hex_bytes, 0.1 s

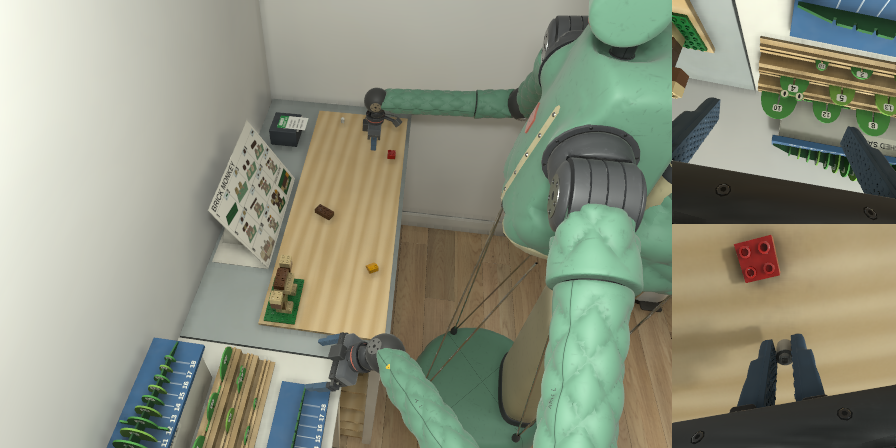R 134 1283 1472, 0 100 0, -11 0 -99, 15. L -55 1161 527, -74 64 18, -24 0 -97, 110. Base. Camera 2112, -1 77 64, 100 1 0

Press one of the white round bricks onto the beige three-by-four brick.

7AE9227C2800800800FFF802805803800800800000800800800
